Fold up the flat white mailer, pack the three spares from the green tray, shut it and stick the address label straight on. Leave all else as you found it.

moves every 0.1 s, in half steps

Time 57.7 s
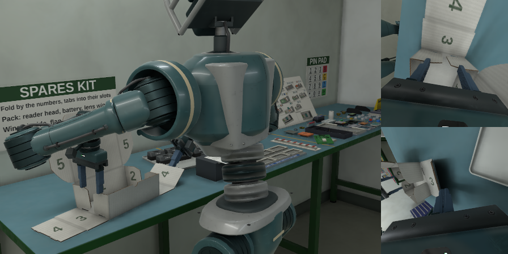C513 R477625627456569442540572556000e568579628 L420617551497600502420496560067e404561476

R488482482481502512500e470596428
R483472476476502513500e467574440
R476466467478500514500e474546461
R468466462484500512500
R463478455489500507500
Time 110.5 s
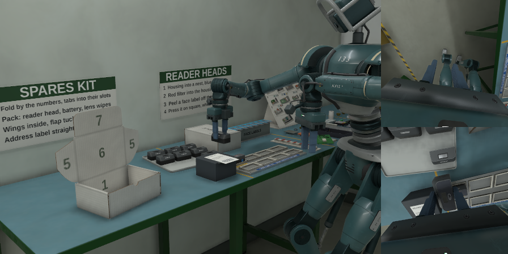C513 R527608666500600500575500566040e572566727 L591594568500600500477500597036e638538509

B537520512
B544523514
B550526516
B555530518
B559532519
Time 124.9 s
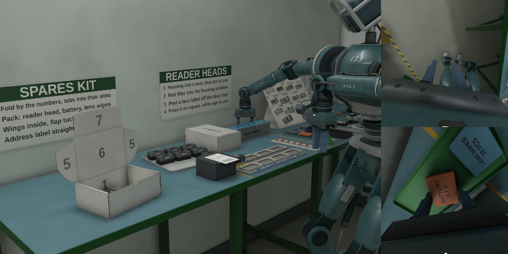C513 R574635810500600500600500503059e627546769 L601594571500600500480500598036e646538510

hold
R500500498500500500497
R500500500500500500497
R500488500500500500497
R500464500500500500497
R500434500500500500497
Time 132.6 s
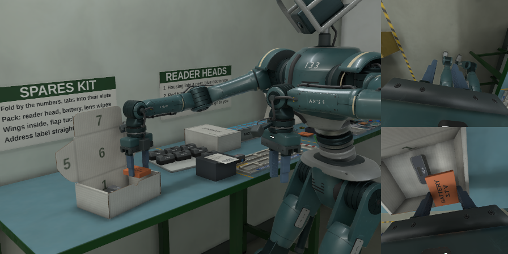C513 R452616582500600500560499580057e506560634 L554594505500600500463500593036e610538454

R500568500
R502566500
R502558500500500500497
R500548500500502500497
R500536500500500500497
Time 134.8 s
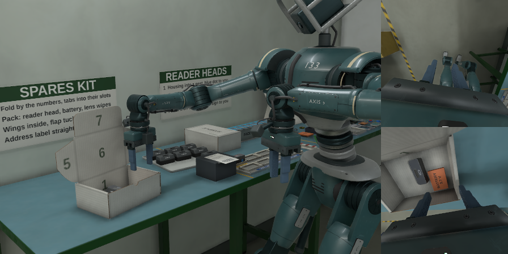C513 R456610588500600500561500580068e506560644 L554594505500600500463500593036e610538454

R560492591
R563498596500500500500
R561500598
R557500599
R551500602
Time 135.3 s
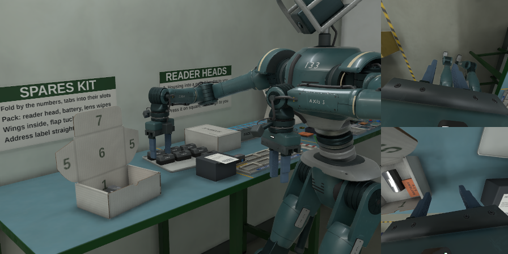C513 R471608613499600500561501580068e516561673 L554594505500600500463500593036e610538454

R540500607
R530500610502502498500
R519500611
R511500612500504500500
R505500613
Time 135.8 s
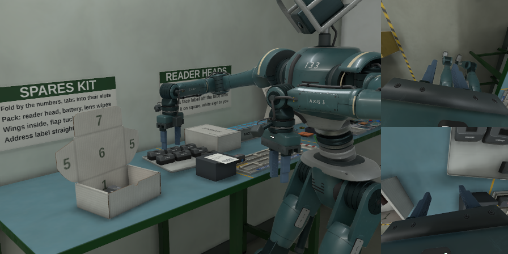C513 R479608641500600500562500578068e531552695 L554594505500600500463500593036e610538454

R501498613500502500500
R501498613500502500500
R501500615500504500500
R501500613
R499500613500504498500
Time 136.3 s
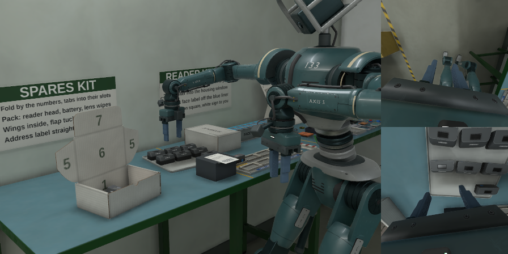C513 R479608671500600500564501577068e544540706 L554594505500600500463500593036e610538454

R499500613
R499498611500504500500
R501498613
R501500611
R500502605502502500500
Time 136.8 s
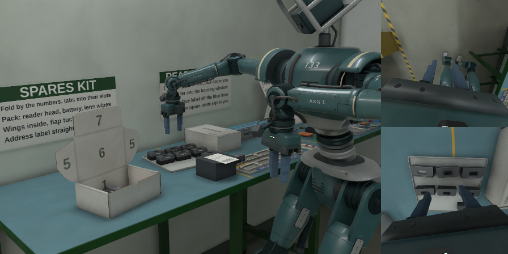C513 R479608700500600499566500575068e550533709 L554594505500600500463500593036e610538454

R501500581502504500500
R499498540
R501500510500500500500
hold
R500500500
hold
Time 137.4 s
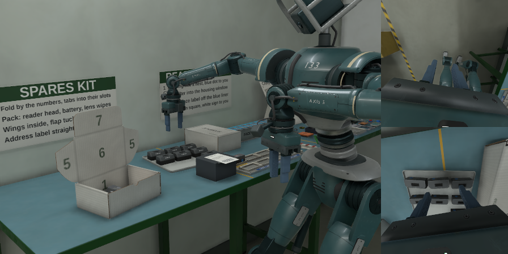C513 R479608711500600500567500574068e551532709 L554594505500600500463500593036e610538454

B498499500
B493497498
B486493496
B477489494
B469485493
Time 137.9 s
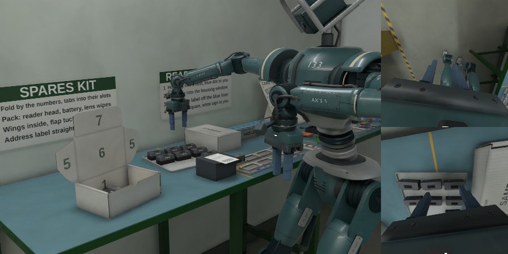C513 R485608718500600500568500573068e556532714 L558594511500600500464500593036e612538458

B461482491
B455478490
B449476488
B444473487
B440472485
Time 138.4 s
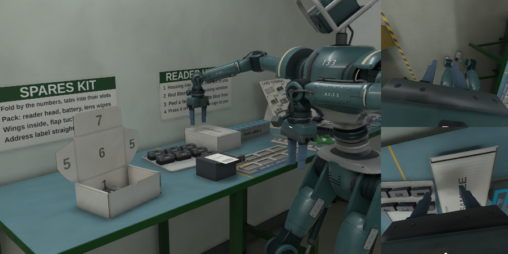C513 R510608744500600500571500570068e579532735 L575594534500600500468500595036e626538478

B437471485
B434470484
B434469485
B434469484
B436470485
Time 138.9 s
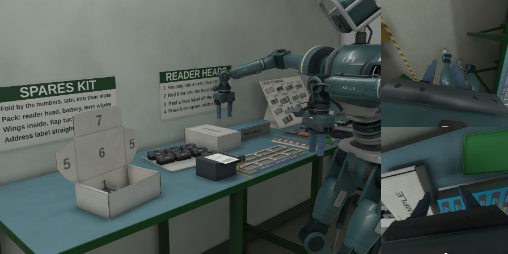C513 R546608777500600500575500566068e614532764 L598594564500600500473500596036e645538504

B438471485
B442473486
B446475487
B451477489
B457479490
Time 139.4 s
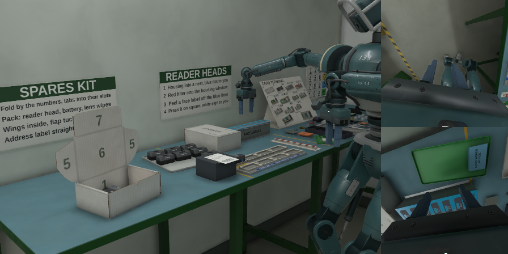C513 R577608803500600500578500563068e645532787 L619594587500600500478500598036e664538526

B465483491
B473487493
B481491495
B488494498
hold
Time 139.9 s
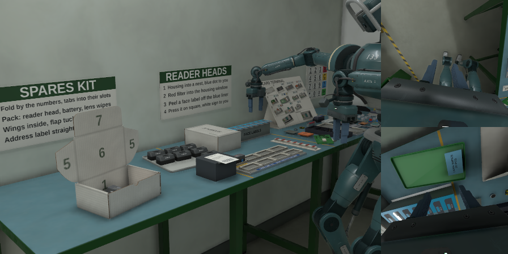C513 R589608813500600500579500561068e660532797 L628594596500600500480500598036e673538536

hold
hold
hold
hold
R506520519
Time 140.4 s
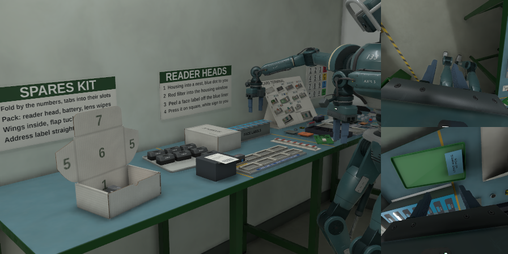C513 R589608812500600500579500561068e660532797 L627594596500600500480500598036e673538536

R510542539500502500500
R512558552
R512560554
R511560546500502500500
R510558537
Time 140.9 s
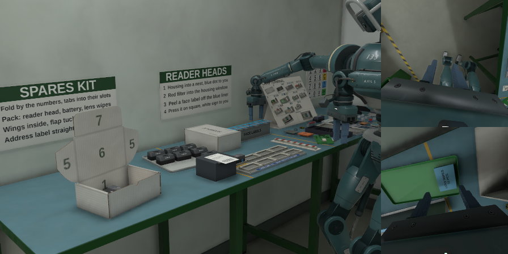C513 R592622825500600500580500560068e656538796 L627594596500600500480500598036e673538536

R506558521
R501554508
R500544500
R500534500
R500520500
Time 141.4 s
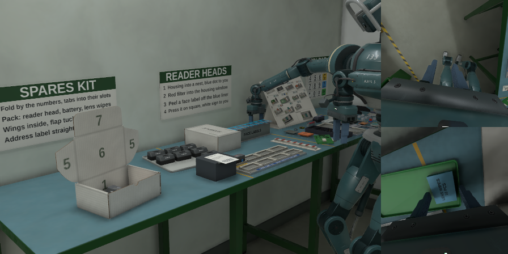C513 R592634827500600500580500560068e652545795 L627594596500600500480500598036e673538536

hold
hold
hold
R500504498498500500497
hold
R498504498498500502497
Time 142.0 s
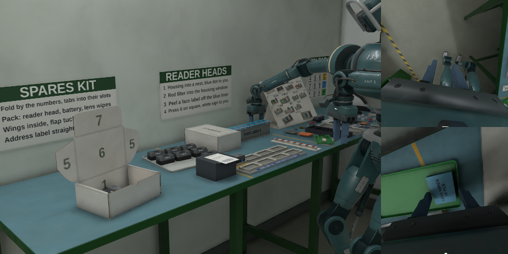C513 R593634827501600500580499560066e651546795 L627594596500600500480500598036e673538536

hold
R496504496500500502497
hold
R496504496498498502497
hold
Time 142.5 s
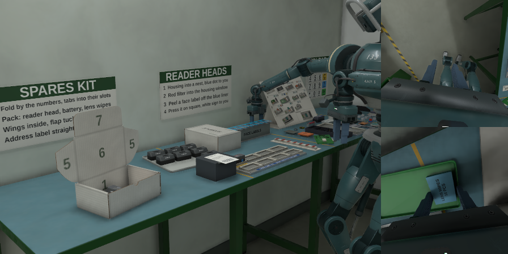C513 R593634827500600501580499560058e652545795 L628594596500600500480500598036e673538536

R496504496498500500497
hold
R494504495498500502497
hold
R494504495498500502497
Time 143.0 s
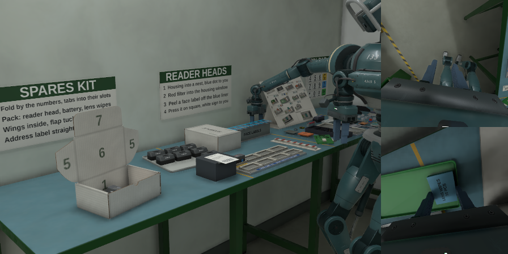C513 R593634827501600501580499560054e651546795 L628594596500600500480500598036e673538536

hold
R494490495498500502497
R494466495498498502497
R498434500500500502497
R500410500500500502497
R504406486500498500497
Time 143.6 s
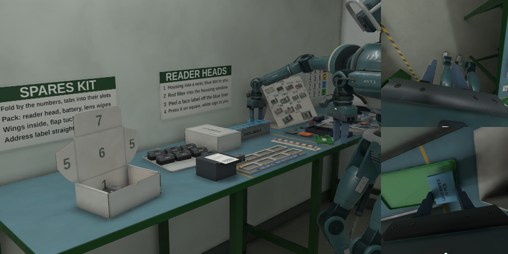C513 R592622827500600500580500560053e655539796 L627594596500600500480500598036e673538536

R504416462500492500497
R508440434500488500497
R513468409500482500497
R516490395500480500497
R517500391500480500497
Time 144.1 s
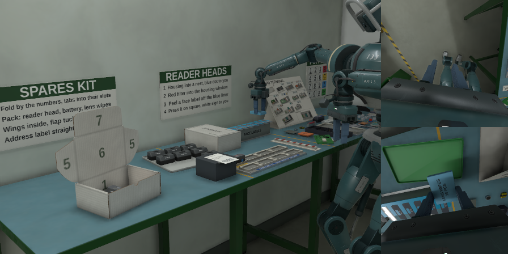C513 R595609808500600500572500569053e664526798 L627594596500600500480500598036e673538536

R515502391500480500497
R513502389500478500497e508498501
R515500389500478500497
R515500389498478500497
R515500391498480498497
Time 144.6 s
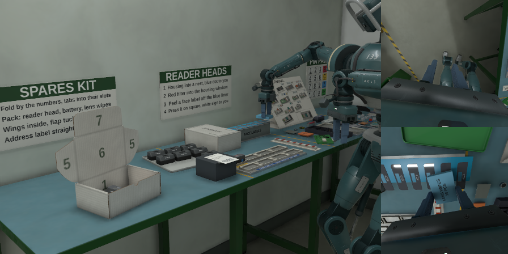C513 R599609780499600500558500581053e666525798 L627594596500600500480500598036e673538536

R515502389500480498497
R515502389500480500497
R515500391500480500497
R515500391498480500497
R515500389498480500497
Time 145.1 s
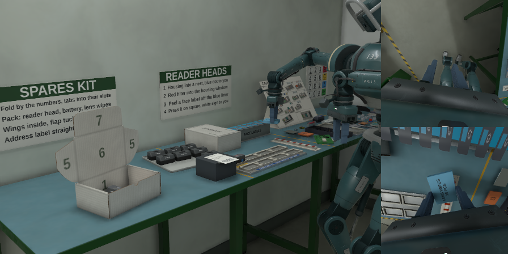C513 R603609751500600500542500591053e658534797 L627594596500600500480500598036e673538536

R515500389500480500497
R515500391500480500497
R515502389500480500497
R515502389498478500497
R515500389498478500497
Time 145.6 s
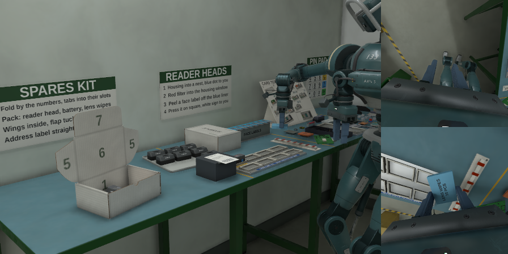C513 R607610722500600500524500597053e641555789 L627594596500600500480500598036e673538536

R515500389500480500500e420570426
R515500389500480500500
R515500387500480500500e420546406
R515500387498480500500e420518404
R515500387498478500500e423498402
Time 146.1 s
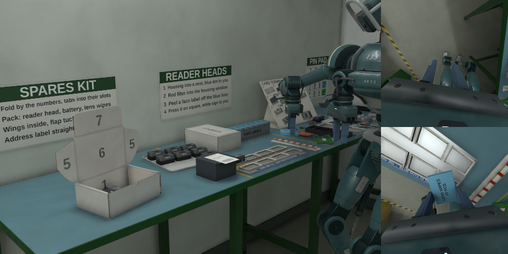C513 R611610693500600500506500600053e620568766 L627594596500600500480500598036e673538536

R515498389498478500500e429488399
R517498389498480500500e438482394
R517498389498480500500e446478391
R516500393498480500500
R511500419500484500500
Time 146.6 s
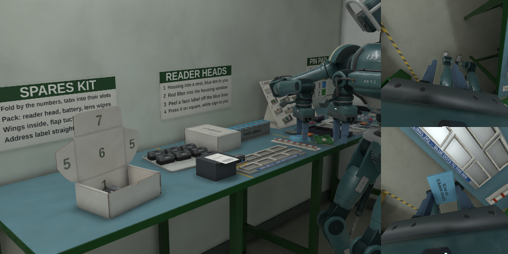C513 R615610665500600500487500599053e605564738 L627594596500600500480500598036e673538536

R507500459
hold
R500500502
hold
hold
B501500500
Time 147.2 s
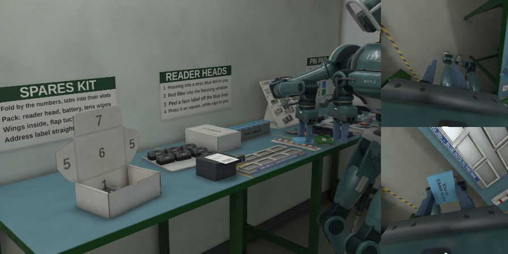C513 R616610659500600500484500599053e604565733 L627594596500600500480500598036e673538536

B503502500
B508505500
B515509501
B522513501
B528516501
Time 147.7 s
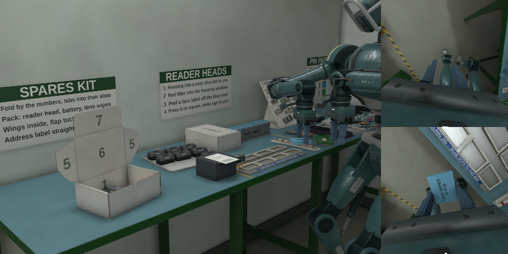C513 R611609655499600500484500599053e599565728 L623594592500600500480500598036e668538532

B533519501
B538522502
B543526502
B548528502
B552530502
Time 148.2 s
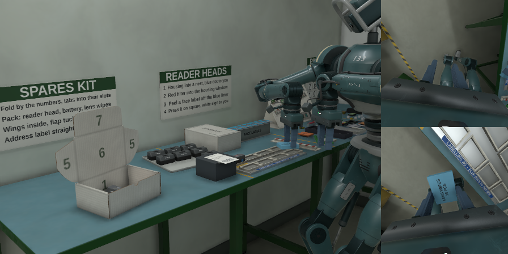C513 R594609638500600500483500599053e581565712 L606594575500600500479500598036e651538515

B556532502
B559535502
B561536502
B563537502
B564538502
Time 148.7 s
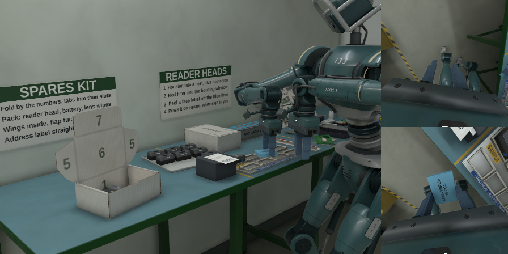C513 R567610614500600500482500598053e554565687 L580594551500600500478500598036e626538491

B565538503
R500500500500500500497 B566538503
R500500500500500500497 B565538502
R500500500500500500497 B563537502
R502500500500500500497 B561536502
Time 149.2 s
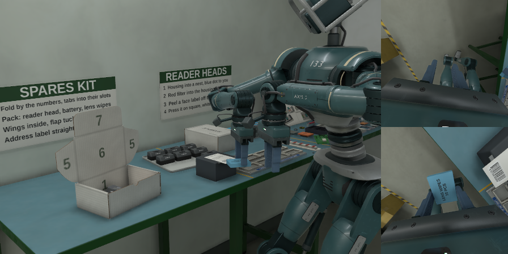C513 R538610586500600500481500598053e525565659 L551594523500600500477500597036e598538464

R500500500500500500497 B559534503
R500500500500500500497 B555533502
B552531502
R502498500500500500497 B548528502
R500498500500500500497 B544525502
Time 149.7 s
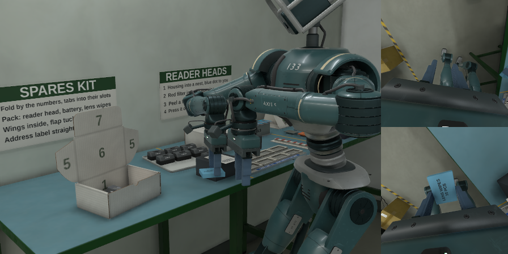C513 R515610562500600500481500598053e500565635 L528594500500600500477500597036e575538441

R500500502500500500497 B539523501
R500500502500500500497 B534520501
R502500500500500500497 B527516501
B521512501
R502498502498500500497 B515509501
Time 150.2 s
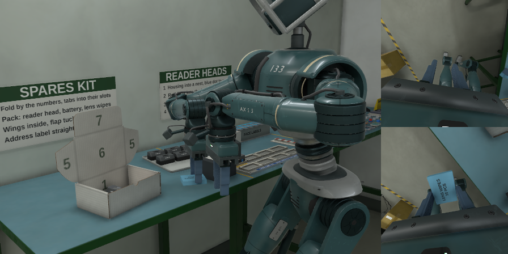C513 R501610549500600500480500598053e486565622 L514594486500600500476500597036e562538428

R500498502500500500497 B510506500
R500500500
B503503493
R502500502498500502497 B507507484
R500500500500500500497 B513513473
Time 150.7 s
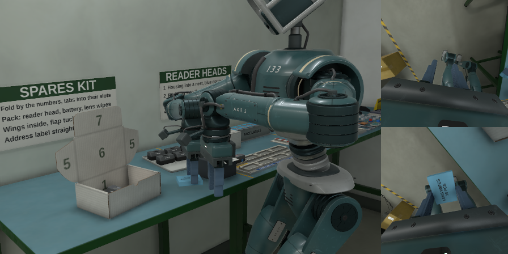C513 R498609548500600500482500598053e485565620 L511594485500600500478500598036e557538425

R496502498500500500497 B518518463
R498500498500500500497 B522523453
R500500500500500500497 B526526445
R500500500500500500497 B529529438
R498500500500500500497 B532531431
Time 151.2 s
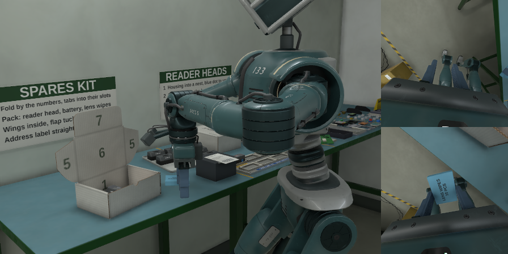C513 R488609548500600500499500600053e488565622 L489594484500600500495500600036e525538417

R500500500500500500497 B535534426
R500500500500500498497 B537535423
R498500500500500498497 B538536421
R498500500500500500497 B538536421
R500500502500500502497 B537536422
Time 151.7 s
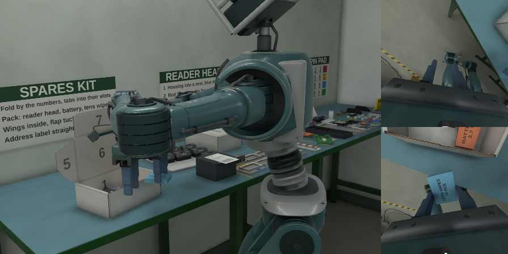C513 R473609553500600500527500596053e493565625 L457594491500600500523500597036e472538417

R502500500500500500497 B536534424
R500500500500500500497 B534532428
R500500500500500500497 B532530433
R500500500500500500497 B528528440
B525525447
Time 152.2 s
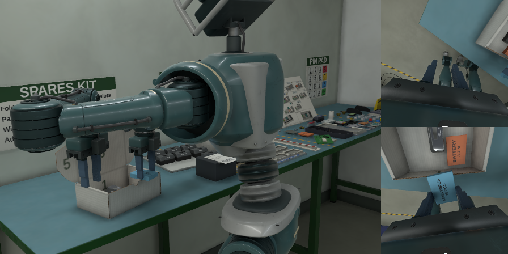C513 R461609561500600500551500586053e499565626 L429594506500600500547500588036e426538430

B521521455
B516517465
B511512475
B506507486
hold
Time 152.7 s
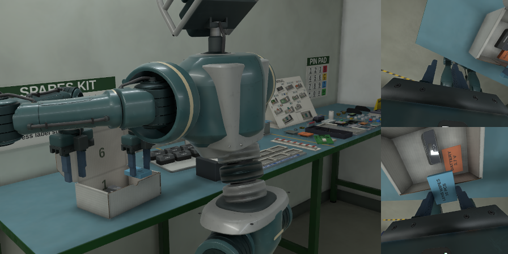C513 R456609566500600500560500580053e501565625 L418594514500600500557500582036e406538440

hold
hold
hold
hold
R469502490 L493500507501488488500
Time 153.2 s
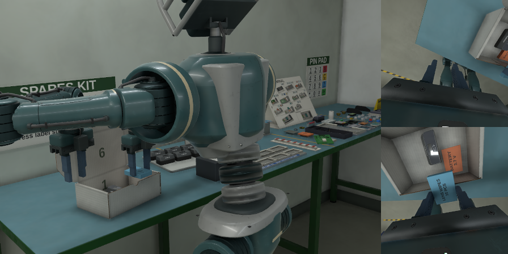C513 R456609566500600500560500580053e501565625 L419594514500600500557500582036e406538440

R438502479 L486498515503478476500
R417504472 L482498518505474472500
R415506472500502500500 L482498518505472472500
R434524478 L484498516505472470500
R457544485 L484498518505472470500
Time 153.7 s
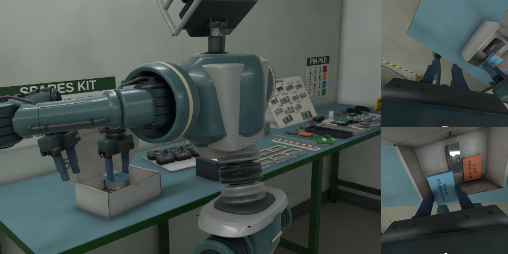C513 R438612560501600500561499579053e488564615 L415594518523597506535486593036e406539440

R479564493 L482498518505472472500
R492572499 L484498518505472472500
R500574500 L484498518505474472500
R500568500 L484498518505474470500
R500554500 L482498518503472470500
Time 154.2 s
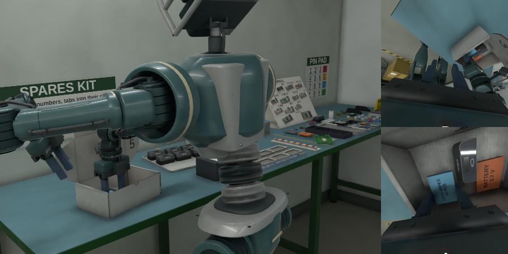C513 R435629559500600500561500579053e489570611 L410593523544588519507476597036e406542440

R500536500 L484498516503474474500
R500518500e505514494 L491500509504484484500
hold
hold
L500500500
hold
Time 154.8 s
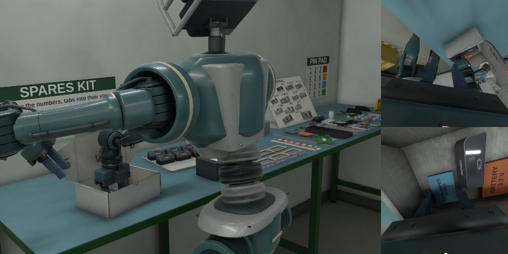C513 R435634559500600500561500579053e490573610 L408593525552581526491474596036e406544440

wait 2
R502500498
R502500498500500500497
R502500500500500500497
R500500500500500500497
R500500500500500500497
R500500500500500500497
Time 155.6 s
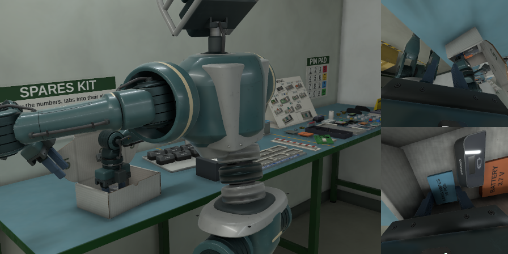C513 R436634559500600500561500579053e490573610 L408593525552581526492474596036e406544440

R500500500500500500497
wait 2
R500500500500500500513 L496500504501494492523
R500494500 L491498507502488486500
R500470500 L491498511502484484500
R500442500 L491498511502484484500
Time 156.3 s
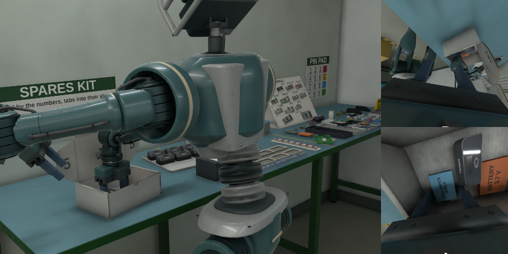C513 R435630559500600500561500579066e490572611 L407593527557576532481475595059e406545441

R500416502 L491498511502484484500
R503406506498502500500 L491498509504484484500
R512416519494508499500 L491498509504484484500
R524438535490514497500 L491498509502486484500
R534464550484522496500 L491500511502486484500
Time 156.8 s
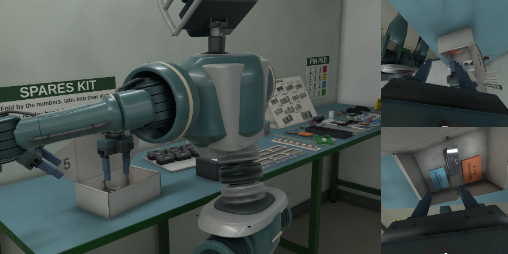C513 R439611564501600495566503575066e491564617 L404592529562567541465477591059e406547441

R539480561478528497500 L491500511502484484500
R543486567476532497500 L489498509504484484500
R543486567478530495500e585512548 L489498509504484484500
R543488565478530495500 L491498509502486484500
R543488565478530495500 L491498509502486484500
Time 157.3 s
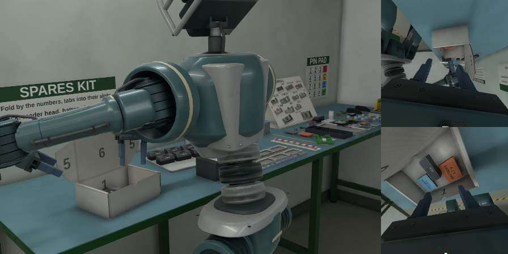C513 R450607581499597475584514552066e512566631 L401592532565556552449481584059e407549441

R545486568478532497500 L491498511502484484500
R543486567478532497500 L491498509504484484500e500500498
R543486565476530495500 L491500509504484484500
R541484565476530495500 L489498509502484484500
R534476558478530497500 L491498509502486484500
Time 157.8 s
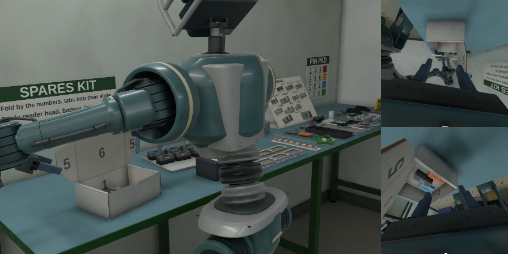C513 R461602598492590457596519522066e535564638 L399592534564546562436488575059e407550441

R522468551478530497500 L491498509504486484500
R508454539476530495500 L491500509502484484500
R494444532476530495500 L489500509502484484500
R485434524478530497500 L491500511502484484500e506522497
R480430520478532497500 L491500511504486486500e508528497
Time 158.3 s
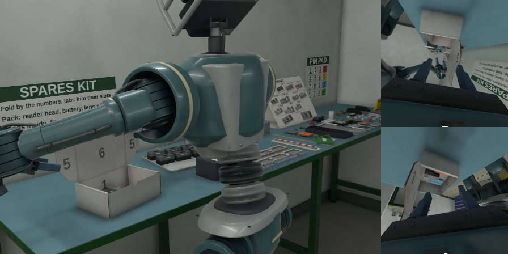C513 R460589607481580443598518491066e544560640 L397591537560535571425496566059e408553440

R478426518476532497500 L489500511503488488500e506524501
R476426517476530497500 L484498514501490490500e501518508
R476428519478530497500 L479498522501494494500e495520522
R474428517478530495500 L472498531e492524537
R468438512476530495500 L470500535e491524545
